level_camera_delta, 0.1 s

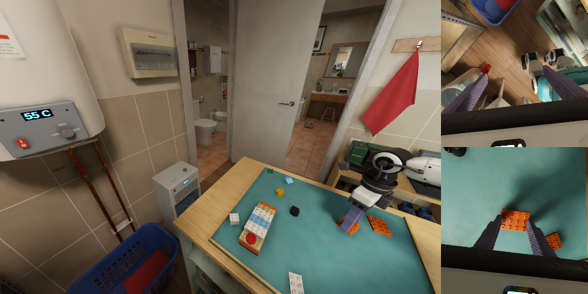R 449 474 322, 0 100 0, 88 0 48, 56. L -330 176 -37, 0 100 0, 94 0 34, 128. Base. Head -20 29. Camera 500, 0 48 88, 100 0 0

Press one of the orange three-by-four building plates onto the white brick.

R500500500500500500487 B500500500 E501500
